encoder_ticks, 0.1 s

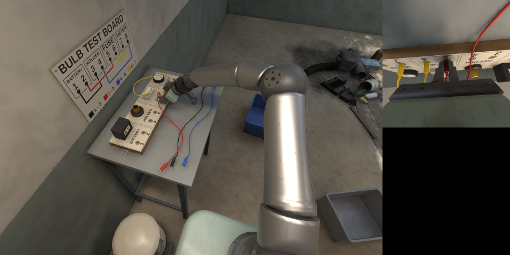R joints -7 62 45 81 -2 24 -63, 545 492 870, 0 68 -74, -100 0 -1, 11. Torso joints 503. Camera 0 171 1505, 55 18 -81, 31 -95 0
1963,2750,2558,2974,2027,2323,1326,11,503

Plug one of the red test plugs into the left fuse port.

1952,2742,2545,2970,2025,2334,1339,0,502
